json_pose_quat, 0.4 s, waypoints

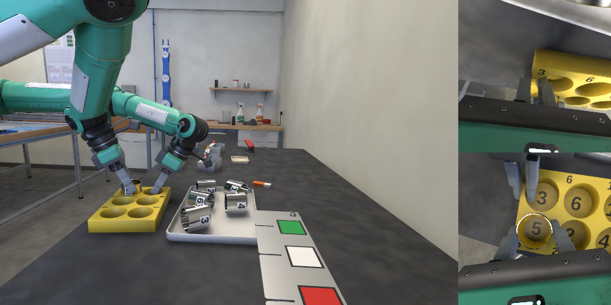R 455 -162 50, 43 -7 -90, -18 -98 0, 52. L 524 -166 26, -43 25 -87, -51 -86 0, 12. Camera 321 -829 285, 55 81 -21, 83 -56 4
{"right": {"position": [0.455, -0.162, 0.050], "rotation": [0.018, 0.971, -0.087, 0.222], "gripper": 0.052}, "left": {"position": [0.524, -0.166, 0.026], "rotation": [0.066, -0.932, 0.253, 0.250], "gripper": 0.012}}

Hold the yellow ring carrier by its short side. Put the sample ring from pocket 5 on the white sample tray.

{"right": {"position": [0.456, -0.162, 0.083], "rotation": [0.019, 0.971, -0.087, 0.221], "gripper": 0.042}, "left": {"rotation": [0.064, -0.932, 0.254, 0.251], "gripper": 0.000}}
